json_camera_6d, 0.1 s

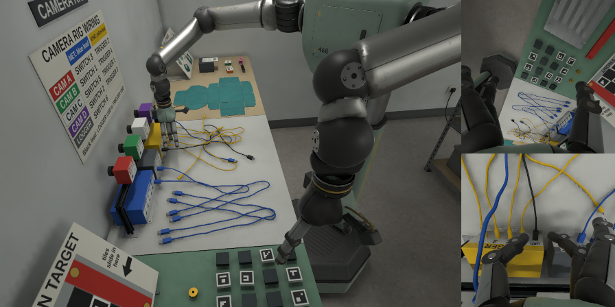R -266 -82 1222, 5 80 60, 21 58 -79, 30, tips 0 -25 145, 23 90 139, 0 23 146, -23 90 139. L 160 164 514, 5 79 62, -91 28 -29, 126, tips 0 76 145, 23 -102 129, 0 -74 147, -23 -102 129. Base. Camera 791, -5 -78 -62
{"right": {"position": [-0.266, -0.082, 1.222], "rotation": [0.978, -0.160, 0.137, 0.206, 0.583, -0.786], "gripper": 0.030, "thumb": [0.000, -0.025, 0.145], "index": [0.023, 0.090, 0.139], "middle": [0.000, 0.023, 0.146], "ring": [-0.023, 0.090, 0.139]}, "left": {"position": [0.160, 0.164, 0.514], "rotation": [0.401, 0.551, -0.732, -0.915, 0.281, -0.290], "gripper": 0.126, "thumb": [0.000, 0.076, 0.145], "index": [0.023, -0.102, 0.129], "middle": [0.000, -0.074, 0.147], "ring": [-0.023, -0.102, 0.129]}, "base": [0.000, 0.000, 0.000]}

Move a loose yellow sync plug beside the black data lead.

{"right": {"position": [-0.253, -0.095, 1.195], "rotation": [0.950, -0.231, 0.210, 0.307, 0.566, -0.766], "gripper": 0.039, "thumb": [0.000, -0.029, 0.145], "index": [0.023, 0.101, 0.131], "middle": [0.000, 0.028, 0.146], "ring": [-0.023, 0.101, 0.131]}, "left": {"position": [0.160, 0.165, 0.514], "rotation": [0.401, 0.551, -0.731, -0.915, 0.281, -0.290], "gripper": 0.126, "thumb": [0.000, 0.076, 0.145], "index": [0.023, -0.102, 0.130], "middle": [0.000, -0.074, 0.147], "ring": [-0.023, -0.102, 0.130]}, "base": [0.000, 0.000, 0.000]}
